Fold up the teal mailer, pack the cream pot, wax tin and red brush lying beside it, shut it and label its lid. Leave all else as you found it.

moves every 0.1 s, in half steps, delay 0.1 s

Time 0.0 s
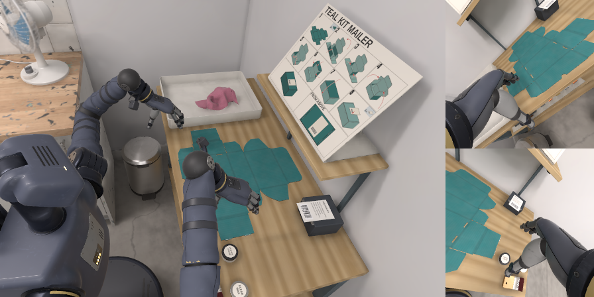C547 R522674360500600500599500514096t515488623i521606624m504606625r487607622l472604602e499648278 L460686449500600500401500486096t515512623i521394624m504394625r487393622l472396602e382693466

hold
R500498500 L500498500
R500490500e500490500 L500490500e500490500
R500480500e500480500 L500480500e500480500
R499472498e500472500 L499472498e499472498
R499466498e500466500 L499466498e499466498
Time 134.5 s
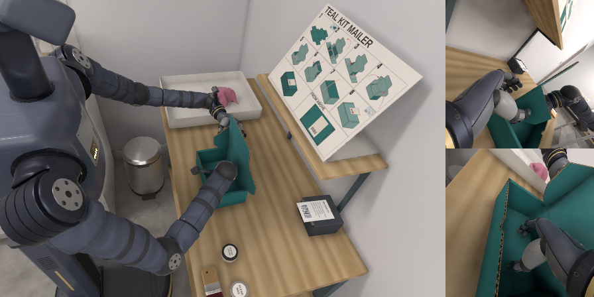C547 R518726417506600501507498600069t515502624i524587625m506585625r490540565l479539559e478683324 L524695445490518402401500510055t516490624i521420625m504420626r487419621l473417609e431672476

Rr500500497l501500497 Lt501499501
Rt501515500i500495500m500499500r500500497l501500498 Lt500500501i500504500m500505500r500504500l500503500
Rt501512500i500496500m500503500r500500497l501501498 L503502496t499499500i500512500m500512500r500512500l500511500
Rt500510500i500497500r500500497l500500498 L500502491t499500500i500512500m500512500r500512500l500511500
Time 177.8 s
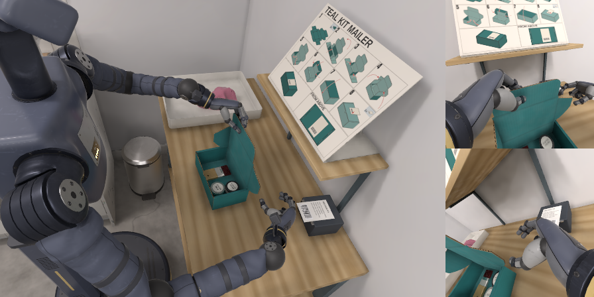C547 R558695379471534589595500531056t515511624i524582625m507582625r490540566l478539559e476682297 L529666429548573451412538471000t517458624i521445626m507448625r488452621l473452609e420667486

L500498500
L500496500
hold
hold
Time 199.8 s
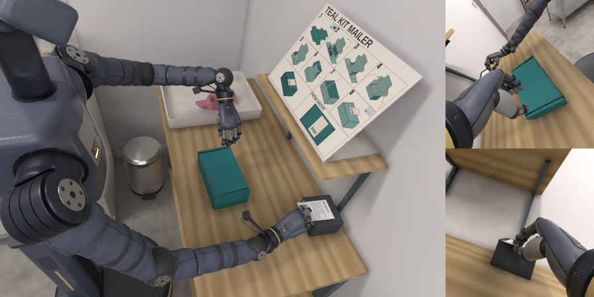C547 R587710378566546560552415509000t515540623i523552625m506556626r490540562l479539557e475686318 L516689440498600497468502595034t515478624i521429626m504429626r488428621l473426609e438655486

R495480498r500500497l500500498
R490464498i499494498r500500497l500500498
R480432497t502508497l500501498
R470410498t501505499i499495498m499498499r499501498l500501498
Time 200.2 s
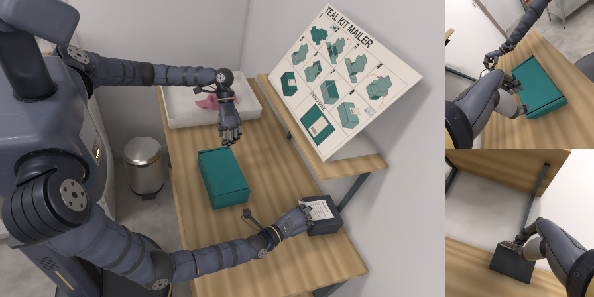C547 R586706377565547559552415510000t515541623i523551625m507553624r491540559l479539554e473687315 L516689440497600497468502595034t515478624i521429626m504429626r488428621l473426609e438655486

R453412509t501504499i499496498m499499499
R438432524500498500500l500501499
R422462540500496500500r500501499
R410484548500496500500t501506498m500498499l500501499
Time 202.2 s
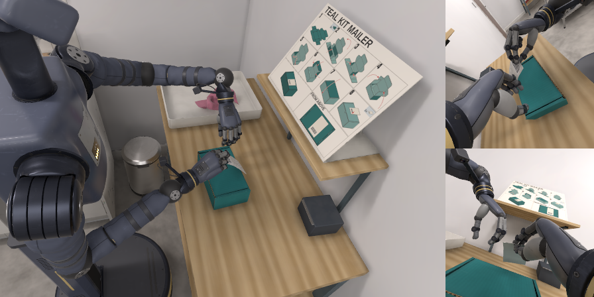C547 R516685413559547565551415514000t515541623i523551625m506554625r490542556l478542551e418696324 L516689440498600497468502595034t515478624i521429626m504429626r488428621l473426609e438655486

Re511502487
Re518504479
Re522506477
Re526506472
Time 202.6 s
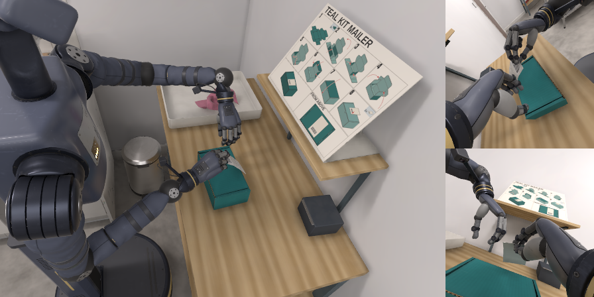C547 R516685413559547565551415515000t515541623i523551625m506554625r490542556l478542551e421697320 L516689440498600497468502595034t515478624i521429626m504429626r488428621l473426609e438655486

Re537506464
Re552504454
Re566502446
Re579496444
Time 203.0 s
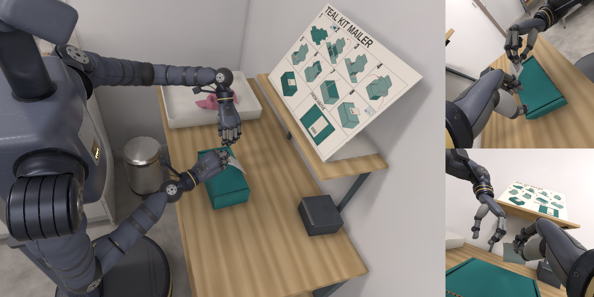C547 R516684413559547565551415515000t515541623i523551625m506554625r490542556l478542551e432697311 L516689440498600497468502595034t515478624i521429626m504429626r488428621l473426609e438655486

R501512502500498500500i499494498e573492454
R505528504500496500500m500497500e552492470
R505532504500496500500t501508498i498494498e528496485 L506504486
R500526504t501508497m500497499 L515510465
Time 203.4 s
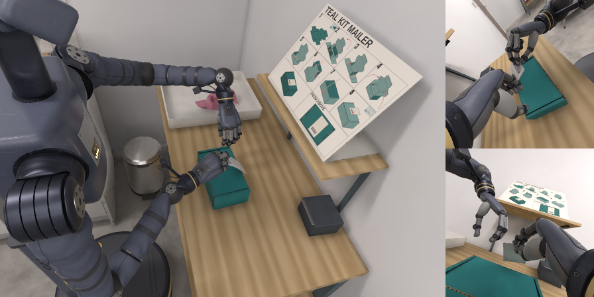C547 R516688413558547566551415515000t515540624i524550625m506554625r490543556l478542551e443696305 L516689440498600497468502595034t515478624i521429626m504429626r488428621l473426609e439656486

R493522499500498500500 L524516451501498502500
R486524494 L525516446
R482528492 L525516446
R481532494 L524516448
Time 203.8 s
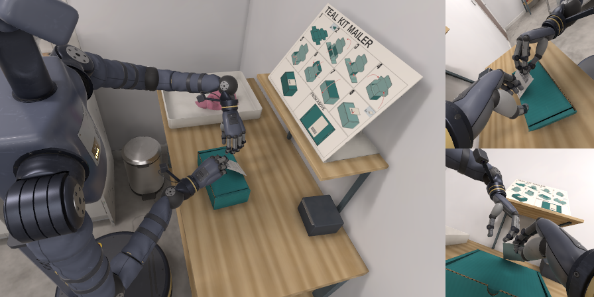C547 R515693413558547567551415516000t515540623i523550625m506554625r490542556l478542551e443696304 L520692431496600497467501594034t515478624i521429626m504429626r488428621l473426609e444658481

R482536496 L524520451
R484538495 L524526451
R488536495 L518536461
R492530498 L508548477
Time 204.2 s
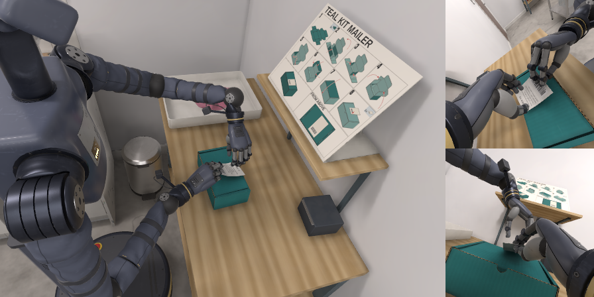C547 R511701412558547567551415516000t515540623i523550625m506554625r490542556l478542551e442696301 L526697419497600497467502594034t515478624i521429626m504429626r488428621l473426609e451661472

R496520500 L502548492
L500536500
L500528500
L500526500
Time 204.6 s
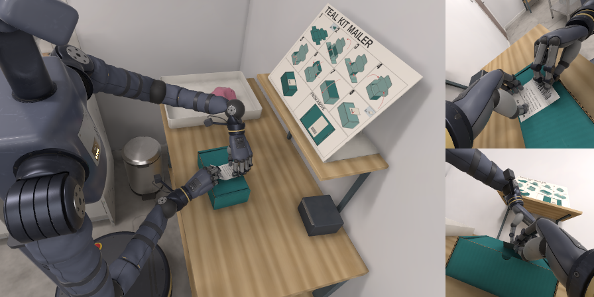C547 R510705412558547567551415516000t515540623i523550625m506554625r490542556l478542551e443695300 L527705417497600497467502594034t515478624i521429626m504429626r488428621l473426609e450663470

Rt501509497i499493497m500497499 L498524501
Lm500498501
Lm500497501
Rt502510497 L499524503501500502500
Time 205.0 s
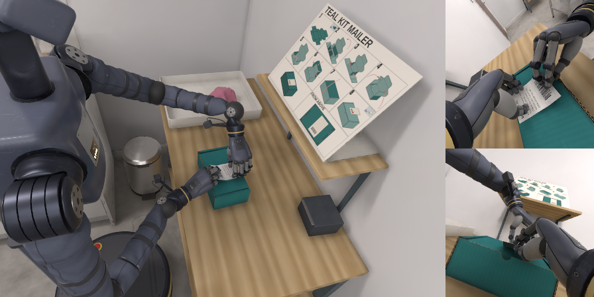C547 R510705411558547567550415516000t515540624i524550625m506553625r490542556l478542551e443695300 L527706417498600497467502594034t515479624i521429625m504431625r488428621l473426609e450664470

Ri498494498 Lt500498500m499496501
Rt501505499i499497499m500499500
Rt500499500i500500499m500501500 Lm499496501
Rt500498500i500501500m500502500 Lm500496501
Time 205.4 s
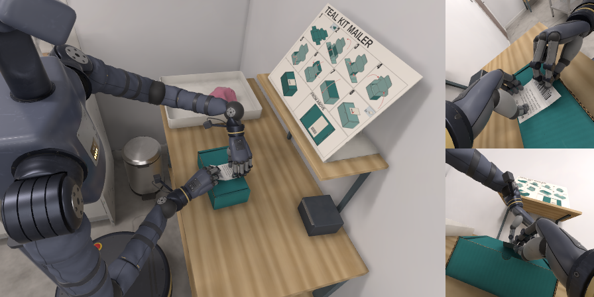C547 R510705411558547567550415516000t515540624i524550625m506553625r490542556l478542551e443695300 L527706417498600498467502594034t515479624i521429625m504430625r488428621l473426609e450664470

Rt500497500i500503500m500503500 Li499499500
Rt501497500i500505500m500504500 Lt500498500
Rt501494500i500509500m500506500r500499502l500499502 Lm500496502
Rt502494500m500505500r500497503l500499503
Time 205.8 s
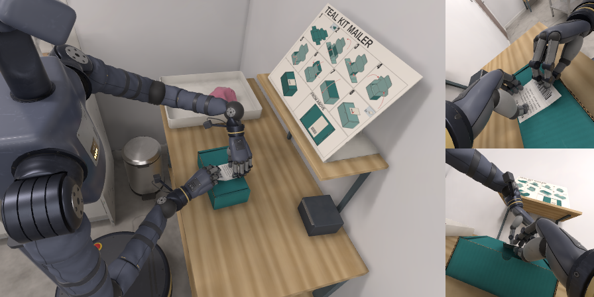C547 R509705412558547567550415516005t514535624i524554625m506557625r490542556l478542551e443695300 L527707417498600498467501594034t515478624i521428625m504429625r488428621l473426609e450664470

Rt502494500i500505501r500498506l501497504 Lt499498500
Rt503496500l501499505
Rt503496500i500501500r500500503
R502498499r500500502l500500503 Lm500495502
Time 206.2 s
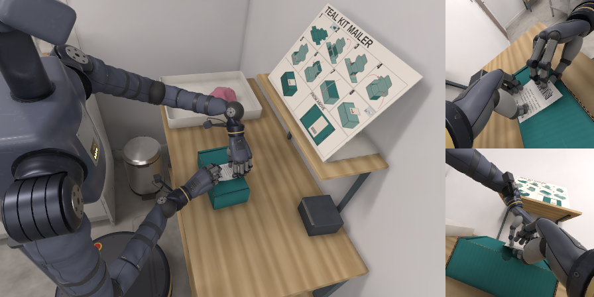C547 R510704411558547567550415516015t514531624i524561626m506561625r490540562l479539556e443695300 L527707417498600498467502594034t515478624i521429625m504429625r488428621l473426609e450664470

R502492499r500500502 Lt499497500i501500500
R495490498r500500502l500500502
R482492496r500500502
R466494491t503501500 Lm500495502
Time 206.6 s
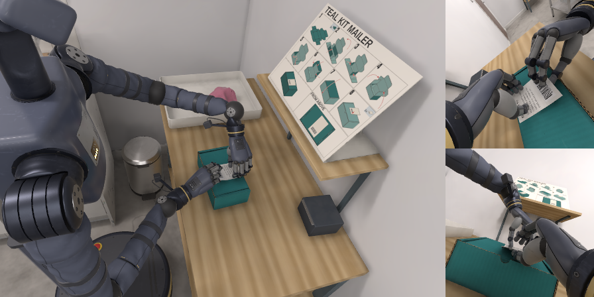C547 R509703411558547567550415516019t514527624i524561625m506561625r490540565l478539559e442696300 L527706417498600497467502594034t516478624i521428625m504429625r488428621l473426609e450664470

R451494485 Lt498499501
R432486480t505502500
R420470477t501503500 Lt497502501m499498502
R440474485t498504500 Lt497503501
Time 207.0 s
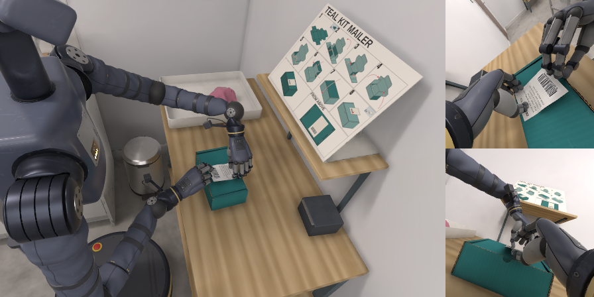C547 R497700407558547567550415516017t517529624i524561625m506561625r490540566l478539560e432695294 L527706416498600497467502594032t516474624i522428625m504426625r488428621l473426609e450664470

R476488493 Lt497504501m500499502
hold
Lt497505500m500500501
Lt497505500
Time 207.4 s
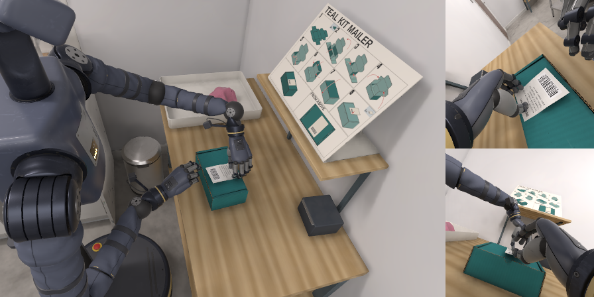C547 R491697406558547567550415516014t515532624i524561625m506561625r490540566l478539560e430694293 L527706416498600497467502594032t516475625i522428625m504427626r488428621l473426609e450664470

Lt496506500
hold
R507504505 Lt496506500
hold
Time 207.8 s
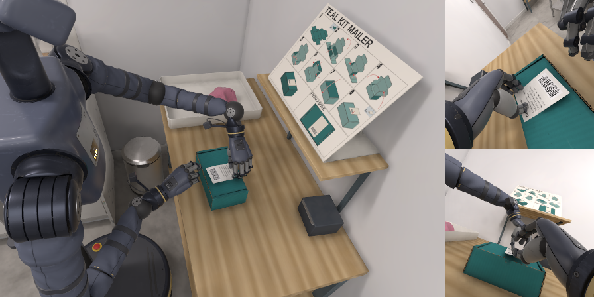C547 R491697406558547567550415516014t515532624i524561625m506561625r490540566l478539560e430694293 L527706416498600497467502594033t516476624i521428625m504428625r488428621l473426609e450664470

Lt496507501m501500502
hold
hold
hold
